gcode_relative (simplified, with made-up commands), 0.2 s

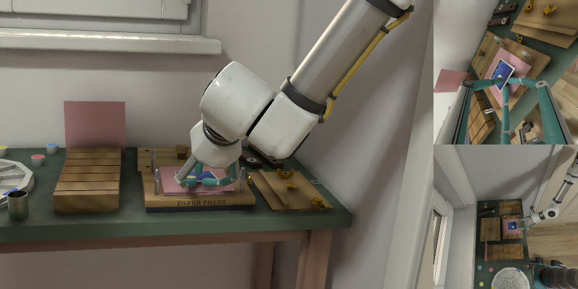R 376 -336 53, 72 19 -67, -65 -16 -74, 12, tips 0 -13 200, 11 6 199, -11 6 200. Base. Camera -451 -381 380, 95 2 -30, 4 -100 5

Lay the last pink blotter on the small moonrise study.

G91 G1 X-6.4 Y-1.3 Z3.7
